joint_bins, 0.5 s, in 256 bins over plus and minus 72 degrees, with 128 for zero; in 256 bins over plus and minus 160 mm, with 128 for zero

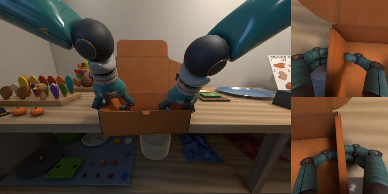R joints 110 47 -115 111 -133 55 19, 541 -106 914, 62 1 -78, 3 -100 0, 5, tips 0 -9 127, 12 13 130, -12 13 130. L joints 104 49 -102 109 -121 64 8, 533 107 926, 53 4 -85, 6 -100 0, 27, tips 0 19 127, 12 -25 129, -12 -25 129. Torso joints 479. Base. Head 0 17. Camera 199 1 1079, 96 0 -29, 0 -100 0

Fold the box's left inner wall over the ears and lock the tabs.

128 128 128 128 128 128 128 0 128 128 128 128 128 128 128 128 128 128 128 128 128 128 128 128 65 128 130 129 128 125 129 128 126 129 128 128 128 128 128 128
